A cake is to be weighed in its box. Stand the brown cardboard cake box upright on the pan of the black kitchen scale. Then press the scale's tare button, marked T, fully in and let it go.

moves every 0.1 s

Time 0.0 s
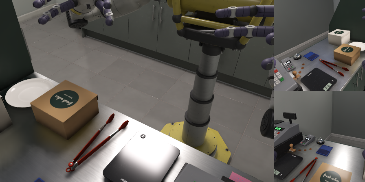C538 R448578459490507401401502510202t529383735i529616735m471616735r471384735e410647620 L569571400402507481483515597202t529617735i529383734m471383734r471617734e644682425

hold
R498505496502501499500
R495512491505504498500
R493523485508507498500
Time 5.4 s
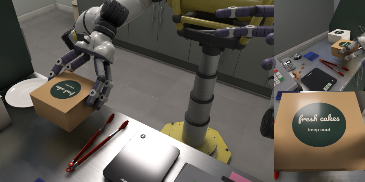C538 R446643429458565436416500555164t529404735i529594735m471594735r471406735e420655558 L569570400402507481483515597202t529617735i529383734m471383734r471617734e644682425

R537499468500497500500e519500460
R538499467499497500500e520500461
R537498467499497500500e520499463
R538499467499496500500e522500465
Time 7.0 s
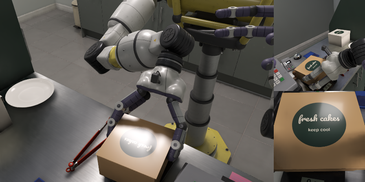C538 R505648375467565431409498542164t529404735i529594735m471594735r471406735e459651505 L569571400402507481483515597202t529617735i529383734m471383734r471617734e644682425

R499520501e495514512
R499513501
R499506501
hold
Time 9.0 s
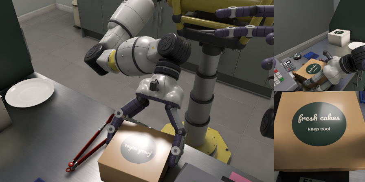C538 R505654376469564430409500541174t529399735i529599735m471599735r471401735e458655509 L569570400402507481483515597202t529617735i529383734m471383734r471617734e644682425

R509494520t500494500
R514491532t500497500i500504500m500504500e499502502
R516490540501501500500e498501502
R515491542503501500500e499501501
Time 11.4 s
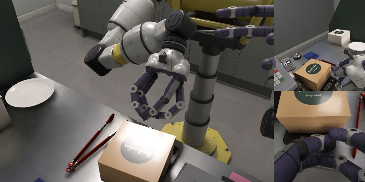C538 R514648404470568433409500541000t509515733i529519706m471511701r471489701e457658511 L569570400402507481483515597202t529617735i529383734m471383734r471617734e644682425

Rt493485500i500502474m500504478r500496478
Rt496493500m500505498r500496496
Ri500501494m500503497r500496496
R499501500500499500500t499499500i500499494m500502495
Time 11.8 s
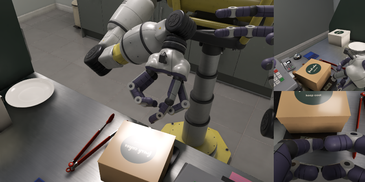C538 R514648404469568433409500541000t501498734i529520679m471517677r471484677e457658511 L569570400402507481483515597202t529617735i529383734m471383734r471617734e644682425

R494505497501496499500t499500500
R488510494502492499500t500501500i500499498
R483514493502489499500t500502500
R483516493502489499500e476505525
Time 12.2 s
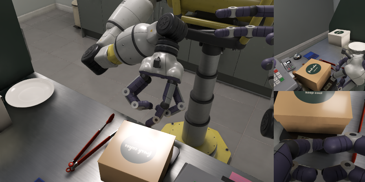C538 R510652402477570432405499532000t500499734i529519674m471518673r471482673e451660517 L569571400402507482483515597202t529617735i529383734m471383734r471617734e644682425

R488518495501492499500t500501501i500499499
R493519497500495499500
R497516499500498499500
R499510500
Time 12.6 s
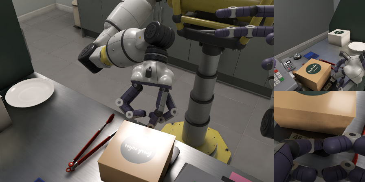C538 R507659400483571432403500524000t500500735i529518673m471518673r471482673e446663524 L569570400402507481483515597202t529617735i529383734m471383734r471617734e644682425

R501509500
R500508500
R499508500
Rt498498501
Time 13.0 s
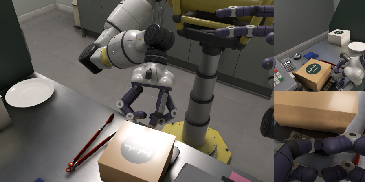C538 R507661400484570431403500523000t502502734i529518673m471518673r471482673e447664526 L569570400402507481483515597202t529617735i529383734m471383734r471617734e644682425

Rt498497501
Rt498496501
R498505499t497496501
R498496499t497495501e498494497
R499486501t497496500e498489493
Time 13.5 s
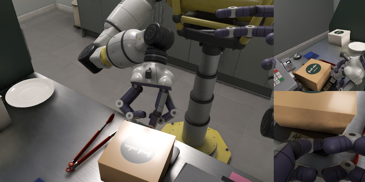C538 R507659400483571431403500524000t499499735i529518673m471518673r471482673e446663525 L569571400402507481483515597202t529617735i529383734m471383734r471617734e644682425

R502475509t498499500e498488491
R505470520t501501500e498488492
R507471528t501502500e497489494
R507473531t502501500
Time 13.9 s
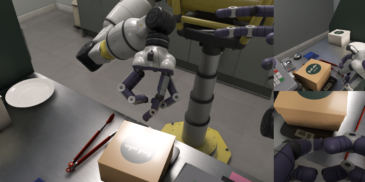C538 R509647410484570431403501523000t499500735i529518673m471518673r471482673e445659523 L569570400402507482483515597202t529617735i529383734m471383734r471617734e644682425

R506479527
R505486519
R502493509
hold
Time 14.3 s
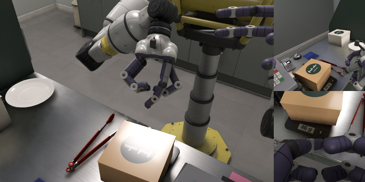C538 R511642417484570431403500523000t500500735i529518673m471518673r471482673e445657521 L569570400402507482483515597202t529617735i529383734m471383734r471617734e644682425

hold
hold
Rt500499500i500500501m500500501r500500501
Rt504483507i500505518m500505518r500495518
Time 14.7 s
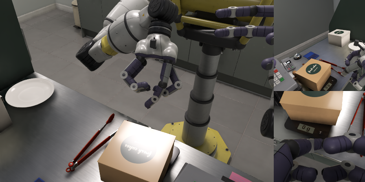C538 R511642417483571431403500524000t500499735i529518674m471518674r471482674e445657521 L569570400402507481483515597202t529617735i529383734m471383734r471617734e644682425

Rt512450512i500531549m500531549r500469549
Rt519419508i500572559m500572559r500428559
Rt521415496i500589538m500589538r500411538
Rt514443492
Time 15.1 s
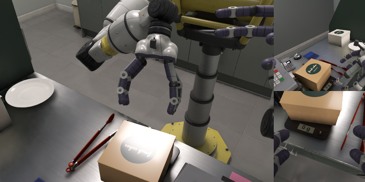C538 R511642417483571431403500524167t523407743i529600737m471599737r471401737e445657521 L569570400402507481483515597202t529617735i529383734m471383734r471617734e644682425

Rt509465489i500531498m500531498r500469498
Rt505484494
hold
hold
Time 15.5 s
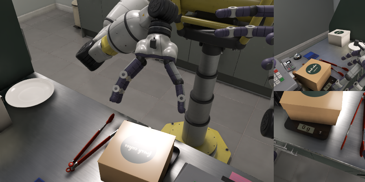C538 R511642417483571431403500524202t529384735i529617735m471617734r471384734e445656521 L569570400402507481483515597202t529617735i529383734m471383734r471617734e644682425

hold
hold
hold
hold
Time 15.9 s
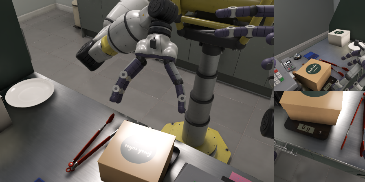C538 R511642417483571431403500524202t529383735i529617735m471617734r471383734e445656521 L569570400402507481483515597202t529617735i529383734m471383734r471617734e644682425

hold
hold
hold
hold
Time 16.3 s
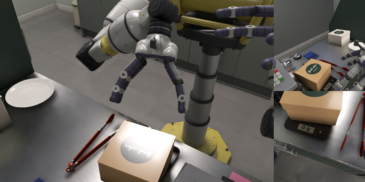C538 R511642417483571431403500524202t529383735i529617735m471617734r471383734e445656521 L569570400402507481483515597202t529617735i529383734m471383734r471617734e644682425

done
